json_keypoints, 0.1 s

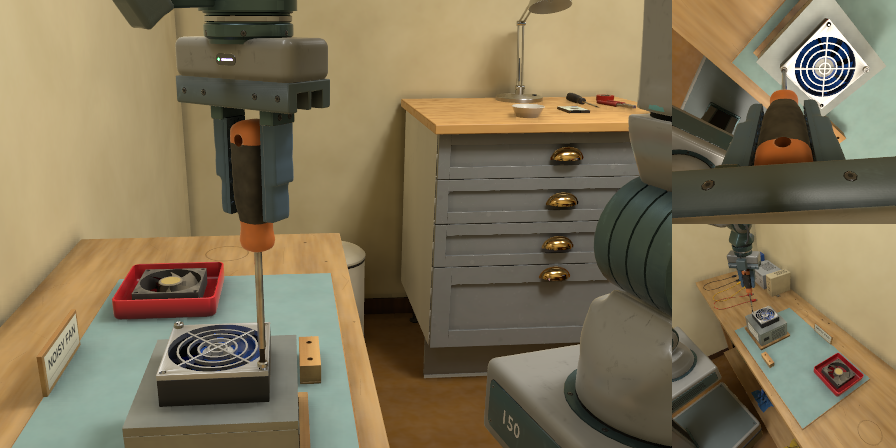R 428 -47 271, 1 1 -100, 61 -79 0, 32. Camera 504 438 408, -27 -91 -30, -96 28 0
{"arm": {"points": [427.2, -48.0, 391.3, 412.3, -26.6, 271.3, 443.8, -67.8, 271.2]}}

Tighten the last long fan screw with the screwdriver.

{"arm": {"points": [428.3, -48.2, 394.7, 415.8, -30.8, 274.7, 442.3, -64.0, 274.7]}}
